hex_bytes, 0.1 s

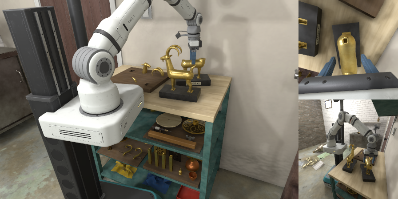R 234 355 1164, 0 100 0, 6 0 100, 70. Base. Camera 497, -3 46 89, 100 6 0

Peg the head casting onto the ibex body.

8DA8687748028038525E1800800800
